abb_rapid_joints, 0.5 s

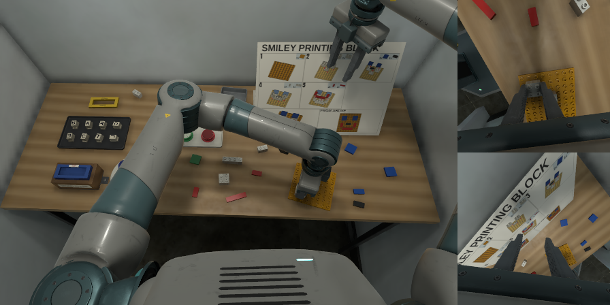R joints 105 30 -98 78 -78 92 -83, 703 -201 257, 0 0 -100, -76 -65 0, 50. L joints 79 -2 -97 102 78 -85 3, 436 -141 28, 0 0 -100, 98 -20 0, 30. Torso joints 689. Base. Camera 92 19 878, 46 7 -88, 11 -99 -3
T_ROB_R: MoveAbsJ [104.8,30.0,-98.0,77.7,-77.5,91.9,-83.3], vmax, fine, tool0;
T_ROB_R: g_MoveTo 50.0;
T_ROB_L: MoveAbsJ [79.4,-2.0,-97.4,102.0,77.9,-85.4,3.4], vmax, fine, tool0;
T_ROB_L: g_MoveTo 30.5;
Set_torso [688.8];
Set_base [0.0,0.0,0.0];

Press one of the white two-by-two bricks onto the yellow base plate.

T_ROB_L: MoveAbsJ [79.5,-2.1,-97.3,102.2,78.0,-85.7,3.5], vmax, fine, tool0;
T_ROB_L: g_MoveTo 45.5;
